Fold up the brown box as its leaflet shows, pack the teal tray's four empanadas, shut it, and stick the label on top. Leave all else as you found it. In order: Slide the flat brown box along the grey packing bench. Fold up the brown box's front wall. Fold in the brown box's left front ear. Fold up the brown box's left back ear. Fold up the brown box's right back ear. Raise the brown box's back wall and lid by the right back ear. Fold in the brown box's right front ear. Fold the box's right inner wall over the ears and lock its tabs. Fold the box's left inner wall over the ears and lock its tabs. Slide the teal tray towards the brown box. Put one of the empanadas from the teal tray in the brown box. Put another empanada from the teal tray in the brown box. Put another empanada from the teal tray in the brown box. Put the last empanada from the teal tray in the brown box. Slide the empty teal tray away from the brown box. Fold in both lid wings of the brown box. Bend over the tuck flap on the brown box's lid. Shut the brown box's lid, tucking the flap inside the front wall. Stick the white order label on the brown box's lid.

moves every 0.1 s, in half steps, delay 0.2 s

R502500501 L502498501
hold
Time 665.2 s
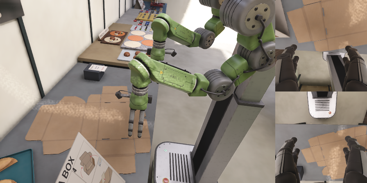C535 R528613461500600500488500401126t518426647i518574647m482574647r482426647e592574497 L506630389500600500512500599126t518574647i518426647m482426647r482574647e580586398

Re500498500 Le496512499
L502500501
R502498501
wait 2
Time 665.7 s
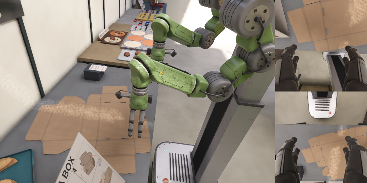C535 R528613461500600500488500401126t518426647i518574647m482574647r482426647e592574497 L506630389500600500512500599126t518574647i518426647m482426647r482574647e579588398

hold
B494502501
B482506502
B466511504
B454515505
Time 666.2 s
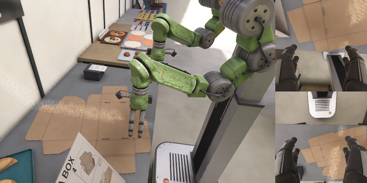C535 R528613461500600500488500401126t518426647i518574647m482574647r482426647e593574496 L506630389500600500512500599126t518574647i518426647m482426647r482574647e580588398

B448517506
B451516506
B462512505
B478507503
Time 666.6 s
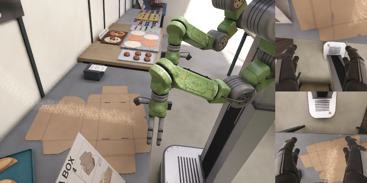C535 R548613451500600500490500401126t518426647i518574647m482574647r482426647e608574489 L527629379500600500510500599126t518574647i518426647m482426647r482574647e597588391

hold
hold
hold
hold
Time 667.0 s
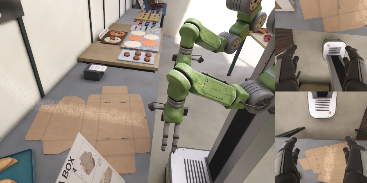C535 R557613446499600500491500400126t518426647i518574647m482574647r482426647e618574484 L536629374500600500510500600126t518574647i518426647m482426647r482574647e607588385

hold
hold
hold
hold
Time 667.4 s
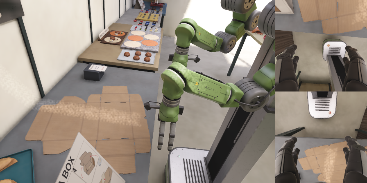C535 R553613448500600500491500400126t518426647i518574647m482574647r482426647e617574484 L533630376501600499510500600126t518574647i518426647m482426647r482574647e607588386

hold
hold
L499500502
R504506501e500508500 L504506501e500508500
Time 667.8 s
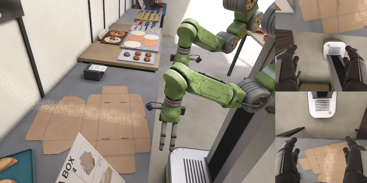C535 R554613447500600500491500400126t518426647i518574647m482574647r482426647e618574484 L534630375500600500510500600126t518574647i518426647m482426647r482574647e607588386

R504520499e500522500 L504520499e500522500
R504538499e500538500 L504536499e500538500
R502550501e500550500 L500550500e500548500
R500560500e502556501 L500560500e502554501
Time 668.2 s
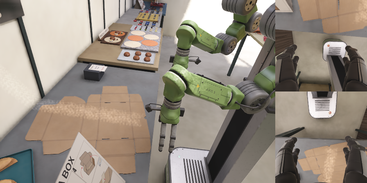C535 R554616447500600500491500400126t518426647i518574647m482574647r482426647e618576484 L534633375500600500510500600126t518574647i518426647m482426647r482574647e607590386

R500556500e500554500 L500556500e502552501
R502550501e500550500 L502548501e500548500
R502542501e500546500 L502542501e500546500
R502544501e500544500 L502544501e500546500
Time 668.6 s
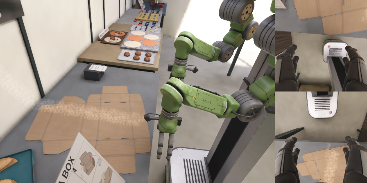C535 R554628447500600500491500400126t518426647i518574647m482574647r482426647e618587484 L534645375500600500510500600126t518574647i518426647m482426647r482574647e607600386

R502544501e500544500 L502544501e500546500
R502540501e500542500 L502540501e500544500
R502528501e498534499 L502528501e498536499
R502514501e498518499 L502514501e498522501
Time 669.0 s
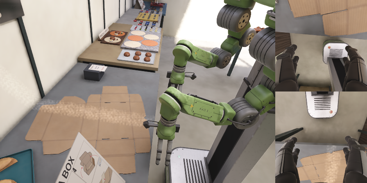C535 R554636447500600500491500400126t518426647i518574647m482574647r482426647e618596484 L534653375500600500510500600126t518574647i518426647m482426647r482574647e607610386

Le498508499
hold
hold
hold
hold
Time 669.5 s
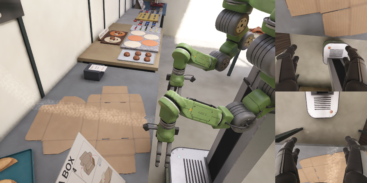C535 R554640447500600500491500400126t518426647i518574647m482574647r482426647e618600484 L534656375500600500510500600126t518574647i518426647m482426647r482574647e607615386

R499500502
R494502506503498503500
R486504512506498506500
R477506520510496509500
R468506528513494512500
R460506536518492516500
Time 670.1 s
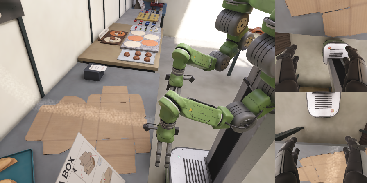C535 R553640448498600502491502400126t518426647i518574647m482574647r482426647e617601484 L534657375500600500510500600126t518574647i518426647m482426647r482574647e607615386

R451504544521492519500e495500496 Le500502500
R443502549525490520500e495502496
R435496555530488524500e493504496
R429492562536484526500e491508495
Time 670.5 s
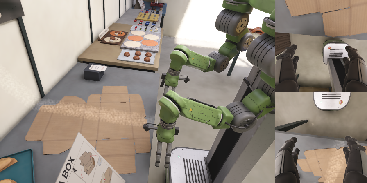C535 R544642456488598513496513401126t518426647i518574647m482574647r482426647e616602483 L534657375500600500510500600126t518574647i518426647m482426647r482574647e607615386

R422484564537482528500e491506495
R416476564541480529500e489506495
R412466563548478529500e487506494
R408454560551476530500e487508494
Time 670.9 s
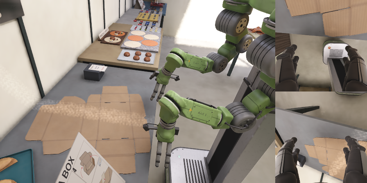C535 R529640468470590533502535406126t518426647i518574647m482574647r482426647e614602482 L534657375500600500510500600126t518574647i518426647m482426647r482574647e607615386

R406444555556472530500e487508494
R404434546558468528500e487508494
R406426534563466528500e485510495 Le502492501
R407420517565464526500e483510495
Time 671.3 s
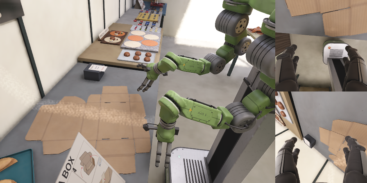C535 R509631481447566553507566425126t518426647i518574647m482574647r482426647e611604481 L534657375500600500510500600126t518574647i518426647m482426647r482574647e607615386

R408416499568460523500e483510495
R412420481571458520500e481508494
R416424462576454519500e480506496
R420434440577452515500
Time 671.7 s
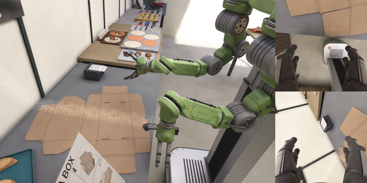C535 R489614485425530559508593463126t518426647i518574647m482574647r482426647e606605479 L534657375500600500510500600126t518574647i518426647m482426647r482574647e607614386

R427450423578450511500
R434466409580450506500
R442490394581448502500
R451512387580446497500
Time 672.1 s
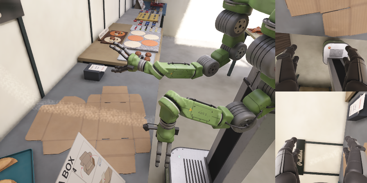C535 R472600474408495538502599517126t518426647i518574647m482574647r482426647e601606478 L534657375500600500510500600126t518574647i518426647m482426647r482574647e607614386

R461536388580444493500
R470556393580444491500
R482576402579446489500
R493594414576446484500e466490500
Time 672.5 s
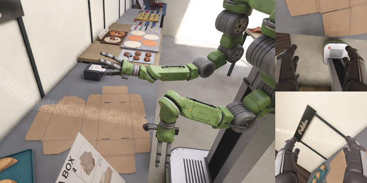C535 R460602451401487497488574566126t518426647i518574647m482574647r482426647e596607477 L534657375500600500510500600126t518574647i518426647m482426647r482574647e607614386

R503602430577446482500e466488502
R512602447582446483500e464488502
R521586460592444495500e464488502
R526564470598438507500e465488500
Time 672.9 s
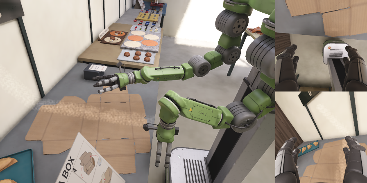C535 R458617433407505463467539586126t518426647i518574647m482574647r482426647e589606477 L534657375500600500510500600126t518574647i518426647m482426647r482574647e607614386

R527542481603432519500
R523524492602428529500
R524516505599424532500
R524516518593424531500
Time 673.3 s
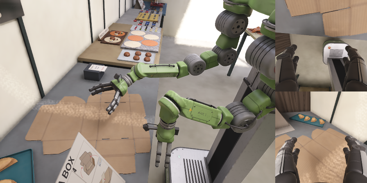C535 R463635424430541442430475567126t518426647i518574647m482574647r482426647e582604477 L534657375500600500510500600126t518574647i518426647m482426647r482574647e607615386

R522512532588424527500
R520508544583426523500
R520504552578428520500
R518502556573430516500
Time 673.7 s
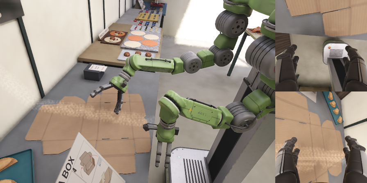C535 R467640427448566446424435494126t518426647i518574647m482574647r482426647e576601476 L534657375500600500510500600126t518574647i518426647m482426647r482574647e607615386

R517496560565434512500
R515492561560438508500
R513488560553444504500
R511486560547450502500
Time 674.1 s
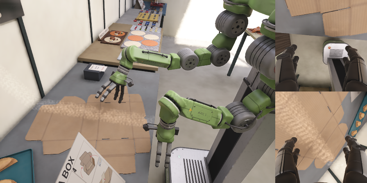C535 R471641439462585463452448430126t518426647i518574647m482574647r482426647e571596476 L534657375500600500510500600126t518574647i518426647m482426647r482574647e607615386

R510484555542456500500
R509484551539460497500
R509484545532466497500
R507484538526472497500
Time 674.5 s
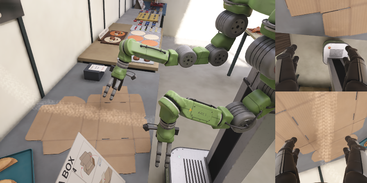C535 R473639451469593479481473406126t518426647i518574647m482574647r482426647e567592476 L534657375500600500510500600126t518574647i518426647m482426647r482574647e607615386

R508486530520478496500
R506488523516484496500
R504494516511490499500
R502496507504496499500
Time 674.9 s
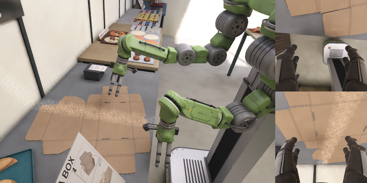C535 R475636460474596493504494400126t518426647i518574647m482574647r482426647e565590476 L534657375500600500510500600126t518574647i518426647m482426647r482574647e607615386

hold
hold
hold
hold
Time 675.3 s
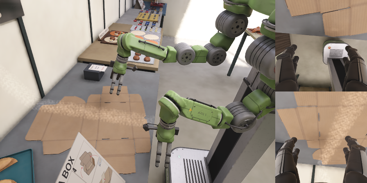C535 R475635462476597497511500401126t518426647i518574647m482574647r482426647e565589476 L534657375500600500510500600126t518574647i518426647m482426647r482574647e607615386

R504498501
hold
R504498501
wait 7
R504498501
hold
hold
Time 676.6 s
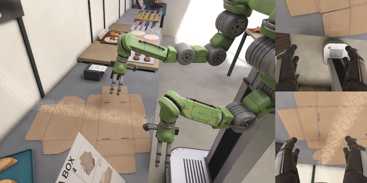C535 R475635462476597497510500401126t518426647i518574647m482574647r482426647e565589476 L534657375500600500510500600126t518574647i518426647m482426647r482574647e607615386

hold
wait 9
R495510496t500501501i500498501m500498501r500502501 L503494511499528502500t500494500i500506500m500506500r500494500
R487522494t500510503i500486504m500486504r500514504 L502488520499556504500t500489500i500511500m500511500r500489500
R480534490t500502500i500498500m500498500r500502500 L503486526499570504500t500488500i500512500m500512500r500488500
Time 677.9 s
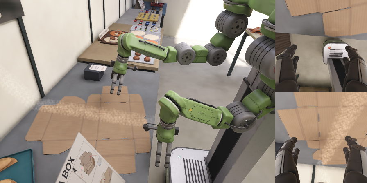C535 R475635462476597497510500401126t518426647i518574647m482574647r482426647e565589476 L534657375500600500510500600126t518574647i518426647m482426647r482574647e607615386

R476540490t500507502i500489503m500489503r500511503 L504486526499570502500t500491500i500511500m500511500r500489500
R474546488t500518503i500472503m500472503r500528503 L504486526499570502500t500493500i500511500m500511500r500489500
R474548488t500501500i500498500m500498500r500502500 L505488525499568504500t500495500i500511500m500511500r500489500
R474550488t500509501i500486501m500486501r500514501 L504488528499570504500t500495500i500511500m500511500r500489500
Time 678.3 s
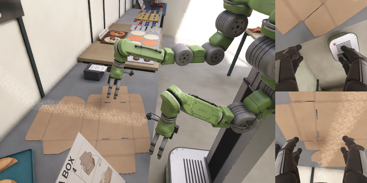C535 R471642460477597497510500401116t518432649i518565649m482565649r482435649e562590475 L534654380498600499556502583104t518560647i518440647m482440647r482560647e609616386

R476550489t500487496i500520495m500520495r500480495 L504490528499570502500t500494500i500511499m500511499r500489499e502498499
R481548492 L505490531499568504500t500493499i500511494m500511494r500489494e504490499
R487546494 L505492533497568503500t500492500i500512490m500512490r500488490e511486499
R493540496 L507492533496568505500t500491499i500513485m500513485r500487485e511486497
